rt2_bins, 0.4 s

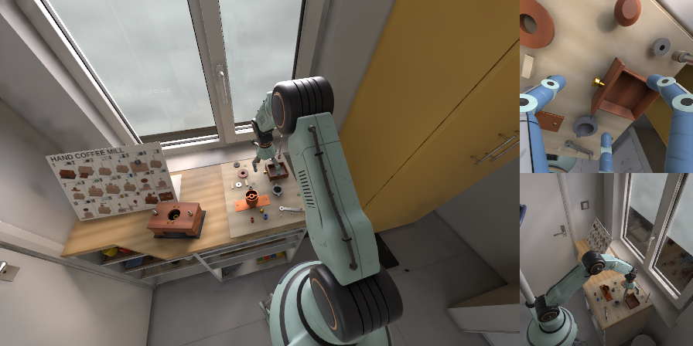R 541 -157 82, -5 -13 -99, -27 -95 14, 120, tips 0 -68 146, 59 34 147, -59 34 147. Base. Camera 37 172 733, 57 -31 -76, -48 -88 0

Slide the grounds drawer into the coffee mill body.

0 132 131 119 128 128 130 40 128 128 128 128 128 128 128 128 128 128 128 128
